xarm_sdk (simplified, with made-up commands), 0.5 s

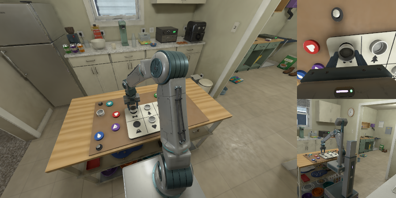R 525 82 72, -1 0 -100, -2 -100 0, 52. Base. Camera 2 125 651, 69 -22 -69, -30 -95 0
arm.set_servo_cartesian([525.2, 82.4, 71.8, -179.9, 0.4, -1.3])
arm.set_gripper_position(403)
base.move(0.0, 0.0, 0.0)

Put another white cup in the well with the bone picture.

arm.set_servo_cartesian([524.1, 82.5, 50.6, -179.9, 0.4, -1.3])
arm.set_gripper_position(329)
base.move(0.2, 0.0, 0.0)
